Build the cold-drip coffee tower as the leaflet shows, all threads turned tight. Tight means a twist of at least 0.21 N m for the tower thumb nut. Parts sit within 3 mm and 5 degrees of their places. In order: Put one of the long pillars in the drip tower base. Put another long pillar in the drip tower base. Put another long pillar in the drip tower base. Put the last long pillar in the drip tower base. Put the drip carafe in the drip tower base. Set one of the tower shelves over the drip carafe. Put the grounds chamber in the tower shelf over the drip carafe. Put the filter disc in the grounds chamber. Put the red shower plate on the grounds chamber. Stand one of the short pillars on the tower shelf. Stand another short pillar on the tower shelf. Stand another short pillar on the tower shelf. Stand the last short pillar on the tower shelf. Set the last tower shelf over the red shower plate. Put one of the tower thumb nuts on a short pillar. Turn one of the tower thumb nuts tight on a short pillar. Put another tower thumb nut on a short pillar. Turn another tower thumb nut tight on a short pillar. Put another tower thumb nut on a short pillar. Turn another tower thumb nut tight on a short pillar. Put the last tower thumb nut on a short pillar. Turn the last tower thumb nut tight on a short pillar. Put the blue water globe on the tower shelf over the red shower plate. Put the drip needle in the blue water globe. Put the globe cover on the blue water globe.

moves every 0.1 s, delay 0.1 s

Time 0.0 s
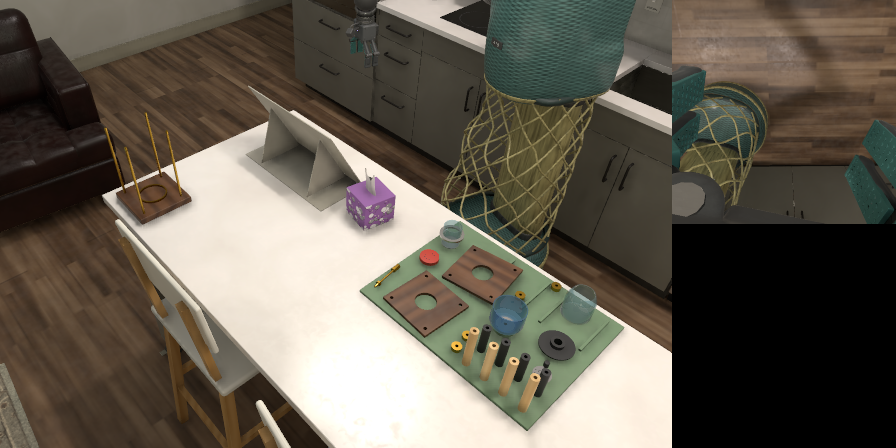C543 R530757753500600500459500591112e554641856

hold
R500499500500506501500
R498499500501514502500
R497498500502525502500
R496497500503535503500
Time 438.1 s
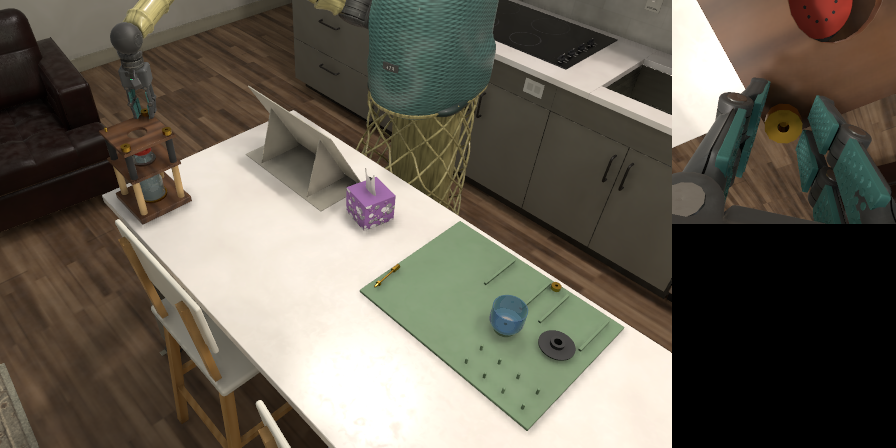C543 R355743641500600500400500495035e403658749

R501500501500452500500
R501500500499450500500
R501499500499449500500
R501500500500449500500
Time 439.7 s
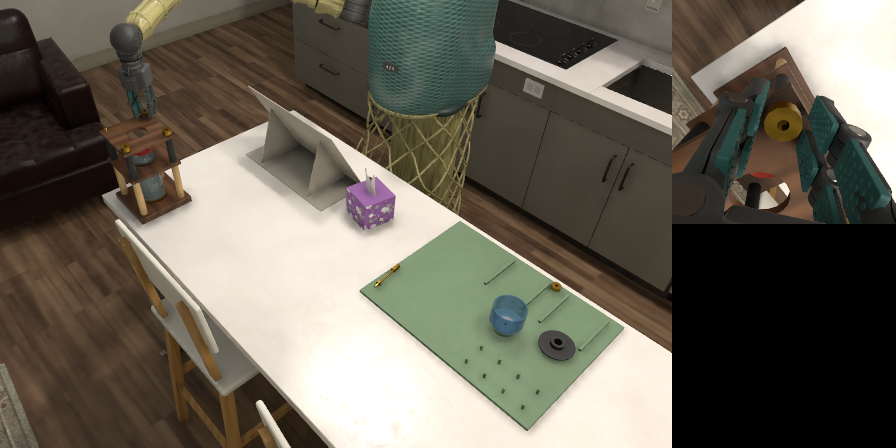C543 R355743642501600501600499499035e398672753

R501499501499449500500
R501499500499449500500
R501500499500449500500
R501500499500449500500
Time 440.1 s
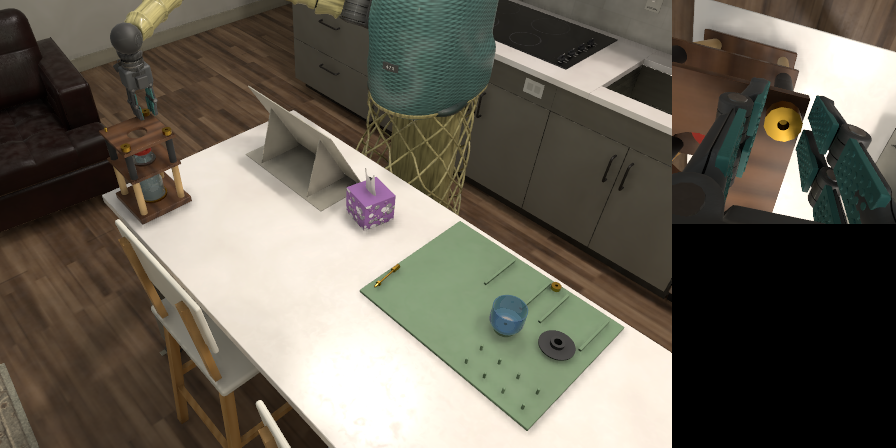C543 R355743642501600500571499570035e397675754

R501500500500449500500
R500499501499449500500
R500499500499449500500e498509503
R501500500499449500500
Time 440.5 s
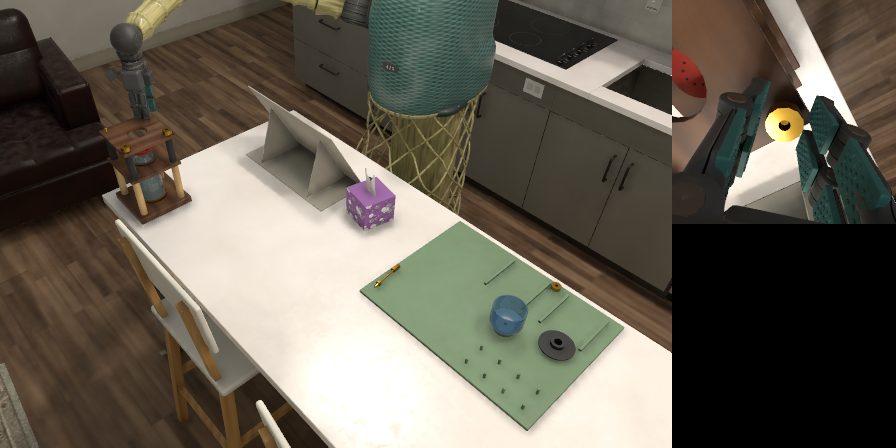C543 R355743642501600500501500600035e397677754

R501500500500449500500
R501499500500453500500
R502499499500471500500
R502499499500490500500
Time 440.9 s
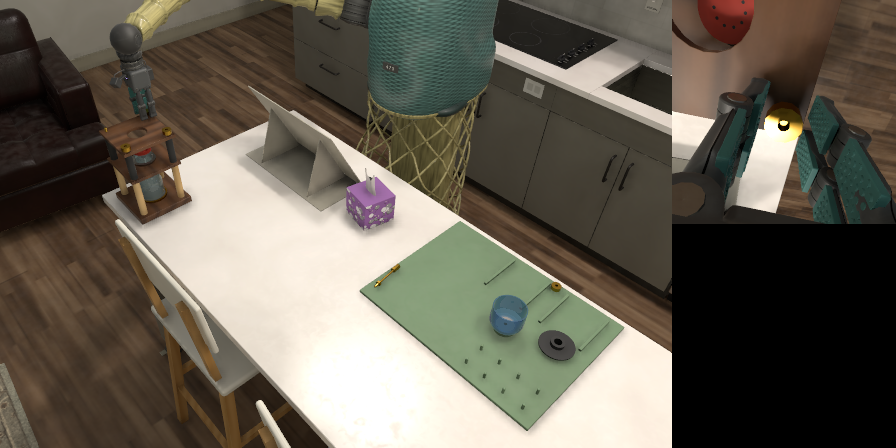C543 R355743642501600501435500576035e396680755

hold
R501499500500500500465
hold
hold
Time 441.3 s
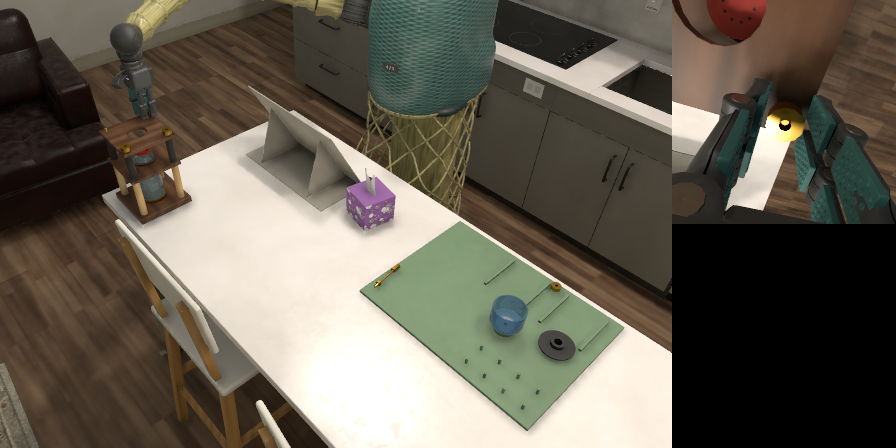C543 R355743642501600501432500574024e396680755

hold
hold
hold
R501500500500522500500
R501500499500544501500
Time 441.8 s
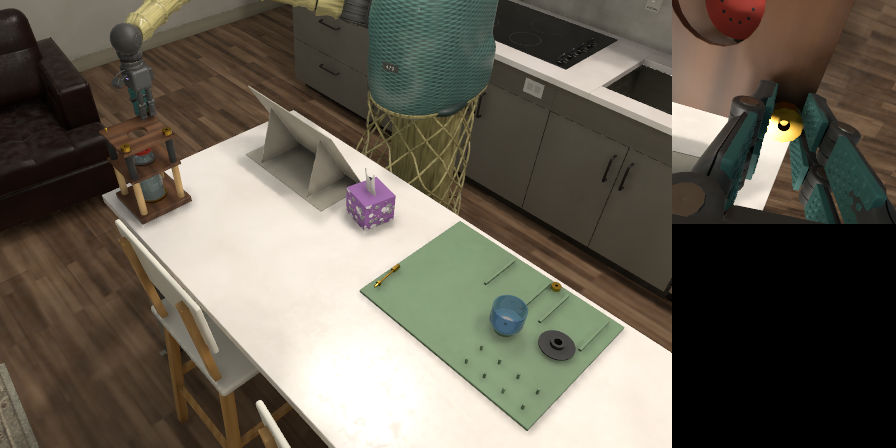C543 R355743642501600501436500577023e396680755

R501500499500551501500
R501500499501551500500
R501500499501551500500
R501500499501551500500
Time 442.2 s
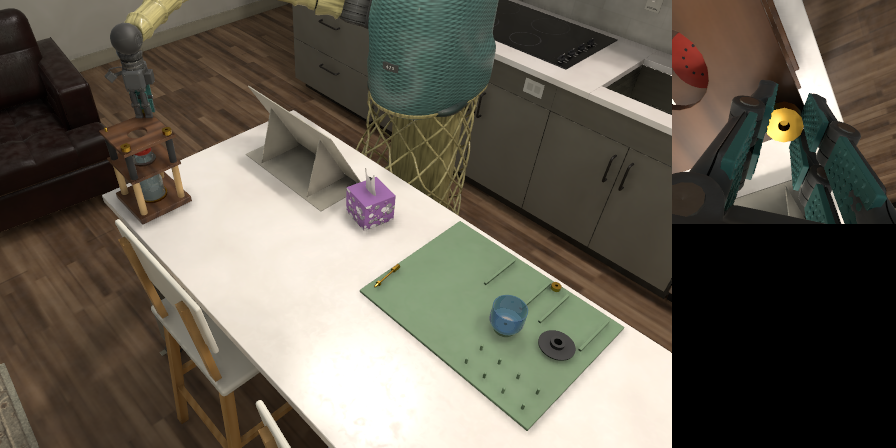C543 R355743642501600500508500600023e397678755

R501500500501551500500e501497500
R501500500501551500500
R501499499501551500500
R501499499501551500500
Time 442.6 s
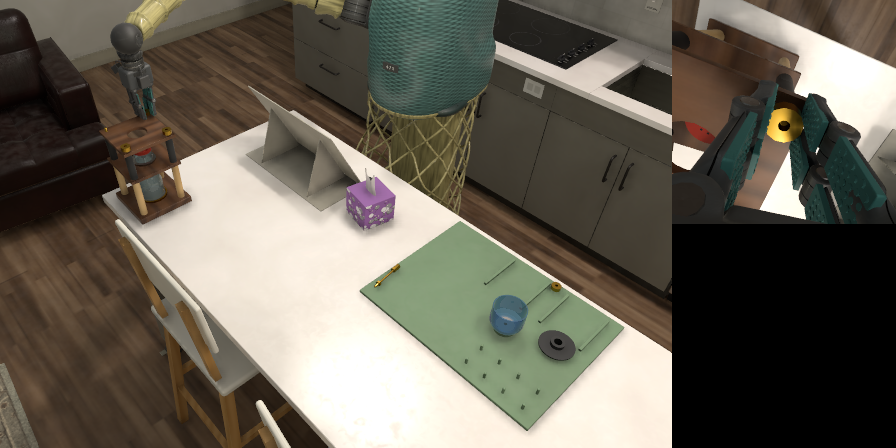C543 R355743642500600500576500565023e397676755

R501499499501551500500
R501499499501551499500
R501499499501551499500
R501499499501551500500e501496497
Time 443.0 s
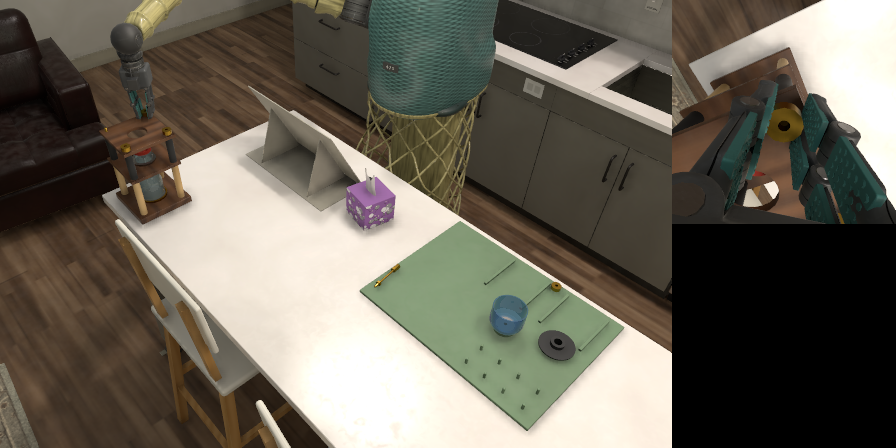C543 R355743642500600500600500493023e398673754

R501499499501551500500
R501499499501551500500
R501499499501551500500
R501499499501551500500
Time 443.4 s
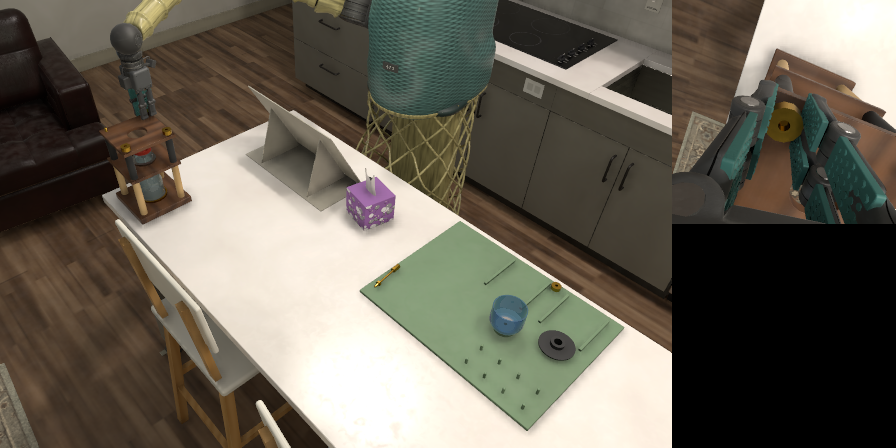C543 R355743642501600501566500425023e399670753

R501499499501551500500
R501499499501551500500
R501499499501551500500
R501499499501551500500
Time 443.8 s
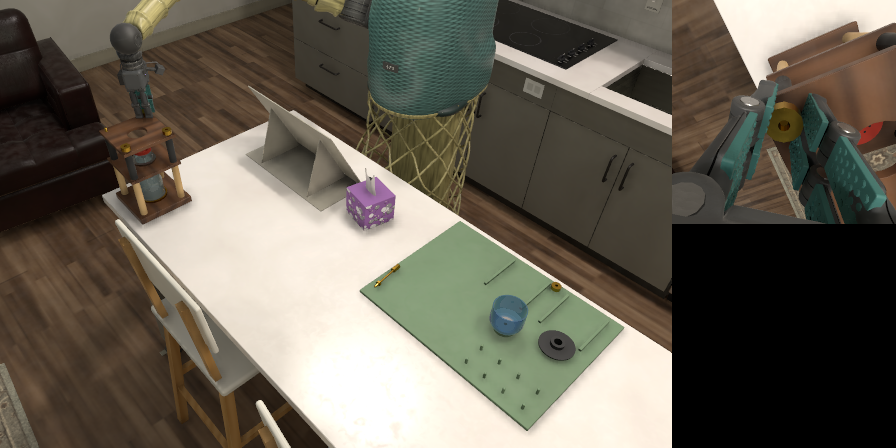C543 R355744642501600500494500400023e400667752

R501499499501551500500
R501499498501551500500e503493496
R501499498501551500500
R501499498501551499500
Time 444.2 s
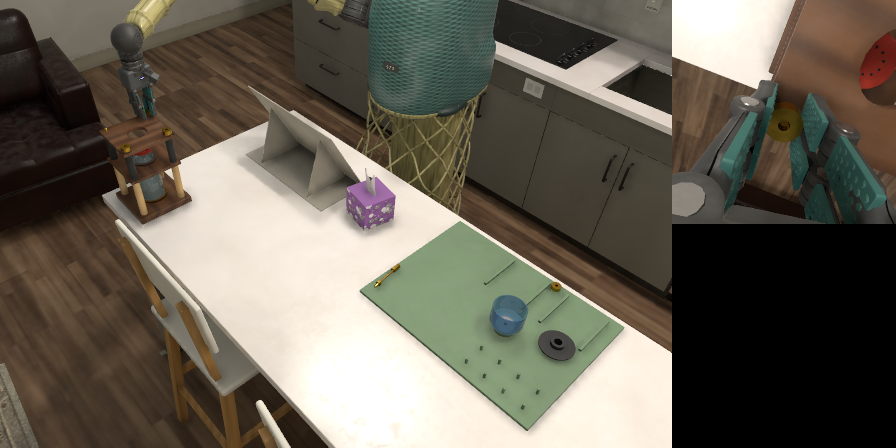C543 R355744642500600500425500434023e401663751

R501499498501551499500
R501499498501548500500
R501499498501530500500
R501499498500510500500
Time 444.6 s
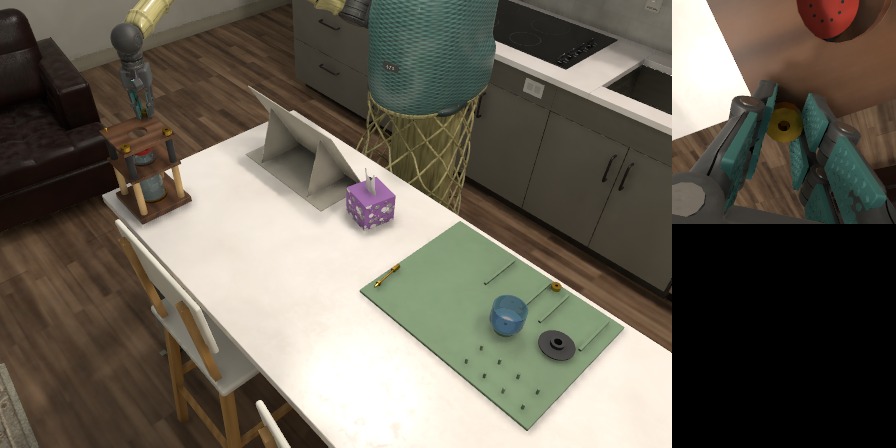C543 R355744642500600500400500500023e403659749

hold
hold
R501499499500500500500
hold
hold
hold
R501499500500500500500
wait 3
